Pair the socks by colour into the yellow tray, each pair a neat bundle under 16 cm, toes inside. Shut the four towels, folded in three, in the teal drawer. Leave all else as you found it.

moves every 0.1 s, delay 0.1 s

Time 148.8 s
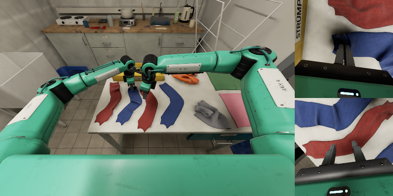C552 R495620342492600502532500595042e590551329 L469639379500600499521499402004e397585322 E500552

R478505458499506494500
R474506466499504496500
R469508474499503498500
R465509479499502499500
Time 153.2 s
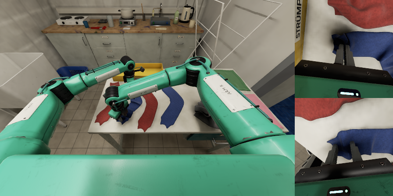C552 R462642320500600500546500589023e551564333 L469639379500600499521499402004e398585322 E500552

R501502499500500500490
R501501499500500500490
R501502499500500500493
R501502499500500500494
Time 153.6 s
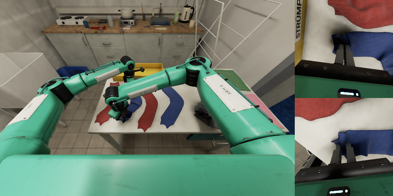C552 R462642320500600500546500589006e551564333 L469639379500600499521499402004e398585322 E500552

hold
hold
hold
hold
hold
R501501499
hold
R501502499
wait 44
R502495498 L501493501500499500500
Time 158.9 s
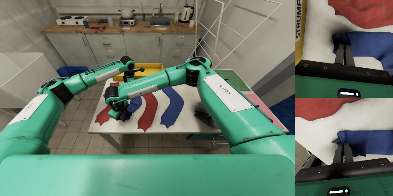C552 R462642320500600500546500589005e551564333 L469639379500600499521499402004e398585322 E500552

R504487497 L502486503500497500500
R505477497 L503479504500495500500
R506469497 L504474505500493500500
R508468496 L505473506501493500500
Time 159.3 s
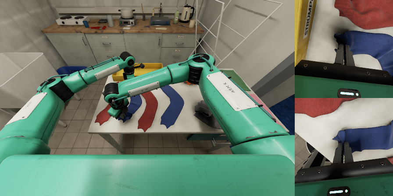C552 R464633319500600500546500589004e553559333 L470631381501600499528499404004e399582323 E500552

R511469497 L508473506501493501500
R515472498500501500500 L512474504500492501500
R519474499500502500500 L516475503500492500500e515486509
R522476499500502501500 L520477502500493500500
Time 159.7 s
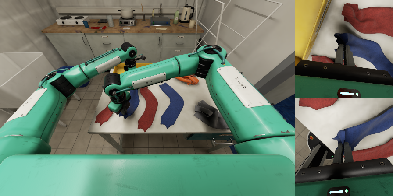C552 R470620318500600500548500588004e560551333 L475620384500600500539499408004e404576327 E500552

R525479499500502500500 L522479502500493500500
R528484499500502500500 L526484501500494500500
R529489499 L527488500
R531495499500501500500 L530494499500498500500
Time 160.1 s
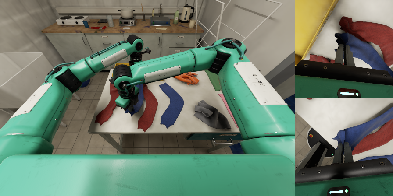C552 R481613318499600500550500587004e572547333 L485613385500600499546499411004e413572330 E500552

R532498499 L532498499
R533500499 L533499499
R533500499500501499500 L533499499
R533500499 L533499499501499500500
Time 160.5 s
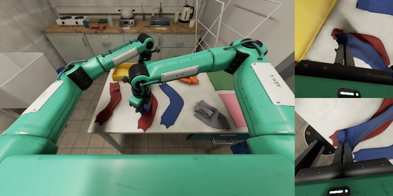C552 R496613318499600500551500586004e587547330 L500612385500600499547499412004e426572332 E500552

R533500499e534499490 L533500499
R533500499500501500500e534499488 L533500498
R532500500e533499486 L532500498
R532501500 L532500498500499500500e533495500
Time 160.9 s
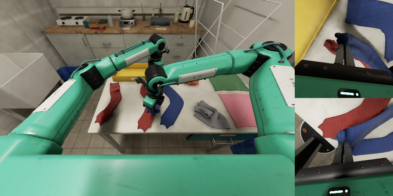C552 R510613318499600501552500585004e602546325 L515613385500600500548500412004e439571333 E500552

R532500499 L532499499
R532500499500501499500 L532498499
R532500499 L532500498
R532500500500501500500 L531499498
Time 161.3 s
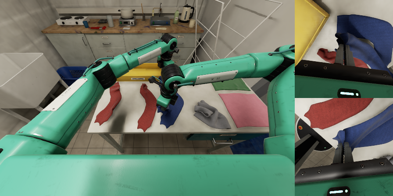C552 R525614318499600500553500585004e617547316 L529613385500600499549499413004e454568332 E500552

R532500499500501500500 L531500498501499500500
R531500499 L532500499
R530500499500501499500 L530499499
R524500499 L524499498
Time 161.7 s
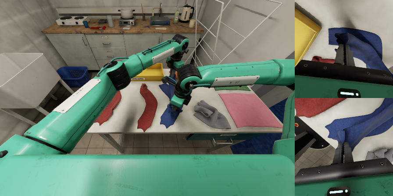C552 R539614318499600500554500584004e630549305 L543613385500600499549500413004e471565328 E500552

R517499499 L516499498
R508499499 L507499499500499499500
hold
hold
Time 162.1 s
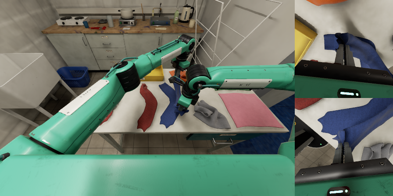C552 R544614318499600500554500584004e634549301 L548613386500600499550499413004e477564325 E500552

hold
hold
hold
R498499499
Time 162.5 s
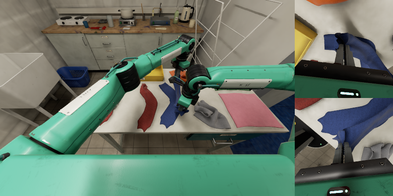C552 R544614318500600500554500584004e634549301 L548613385500600499550499413004e477564325 E500552

L497499497
R498499499
hold
hold
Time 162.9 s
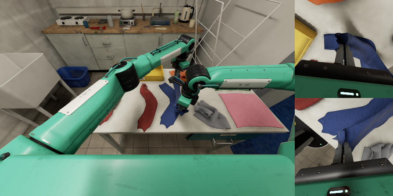C552 R544614318500600500554500584004e634549302 L548613385500600499550499413004e477564325 E500552

hold
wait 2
R500502499 L500501499
R501505499 L501505499
R503508500e504502497 L502509498
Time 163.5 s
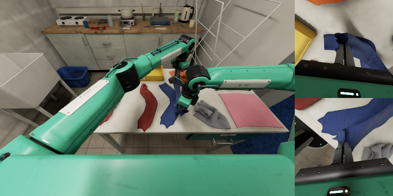C552 R544616318500600500554500584004e634550301 L549615385500600499550499413004e478565325 E500552

R504510500 L503511498
R504510500 L503511499
R503509500 L503510498e510490496
R502509500 L502508497e507484498
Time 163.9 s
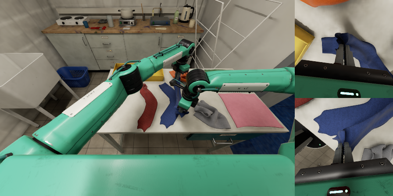C552 R546620319500600500554500584004e636552300 L551620385500600499550499413004e481564323 E500552

R502510499 L498504499e503492498
R501508500 L498502499
hold
R499501499
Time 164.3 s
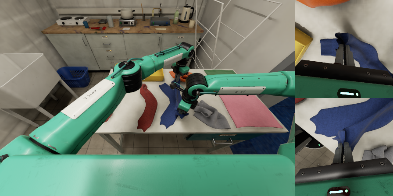C552 R547624319500600500554500584004e636554300 L551623385500600499550499413004e481563323 E500552

hold
hold
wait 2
L497499498
R498498499
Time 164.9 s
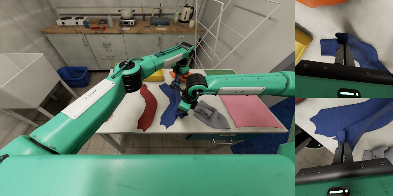C552 R547625319500600500554500584004e636554300 L551622385500600499550499413004e481563324 E500552

hold
R499499500
hold
hold
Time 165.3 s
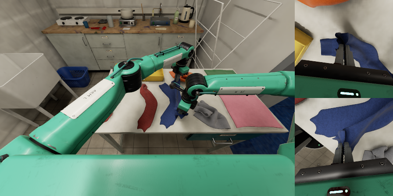C552 R547624319500600500554500584004e636554300 L550623385500600499550499413004e481563324 E500552

L498498498
hold
hold
hold
R498501498 L498502498
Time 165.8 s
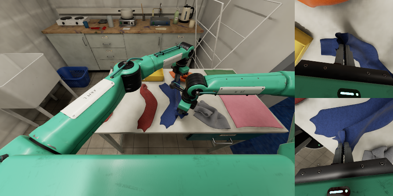C552 R547624319500600500554500584004e636554300 L550622385500600499550499413004e480563324 E500552

R496504498 L496505498
R494507499 L494508498
R493508499 L493509498
R493509499 L493511499
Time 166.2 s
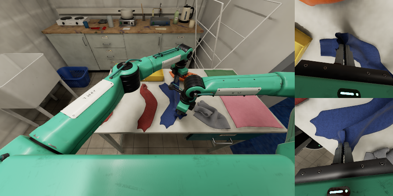C552 R545628319500600500554500584004e634555302 L549626385500600499550499413004e478565325 E500552

R493509499 L494511499
R493509499 L493510498
R492509499 L492509498
R490508499 L490509499
